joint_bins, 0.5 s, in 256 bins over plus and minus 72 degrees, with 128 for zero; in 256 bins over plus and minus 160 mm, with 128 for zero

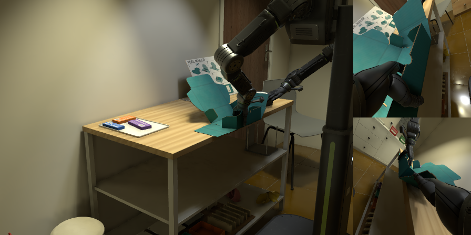R joints -7 56 -40 89 -53 27 75, 323 -249 844, 13 23 -96, 45 85 27, 23, tips 47 87 62, 22 118 85, 3 127 87, -15 122 81, -33 103 72. L joints 43 33 -107 95 3 -36 64, 344 52 816, -4 5 -100, -71 70 7, 56, tips 13 -9 104, 18 -76 105, 3 -80 104, -10 -68 102, -23 -69 92. Torso joints 917. Base. Camera -521 1587 1339, 62 -73 -27, -76 -64 -1

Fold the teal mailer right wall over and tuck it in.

168 128 102 139 78 147 181 77 128 128 128 128 128 128 129 129 127 128 128 128 128 128 127 128 128 128 128 128 128 128 129 128 128 128 128 128 128 128 128 128 128 128 128 128 128 128 128 128 128 128
